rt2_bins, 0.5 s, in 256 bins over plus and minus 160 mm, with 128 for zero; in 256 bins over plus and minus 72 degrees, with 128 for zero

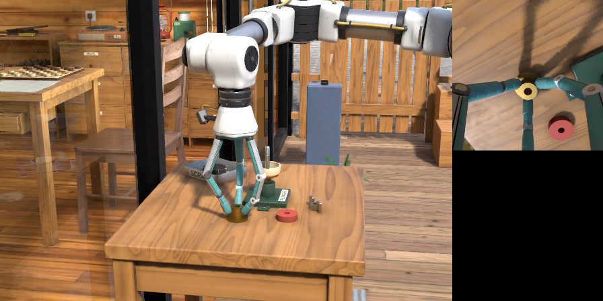R 511 112 845, 0 0 -100, -81 -59 0, 22, tips 0 -17 200, 16 10 200, -15 9 200. Camera 223 1270 1296, 25 -93 -27, -97 -25 -2

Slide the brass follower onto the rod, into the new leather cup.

0 128 128 142 128 128 128 247 128 133 126 121 125 125 134 125 125
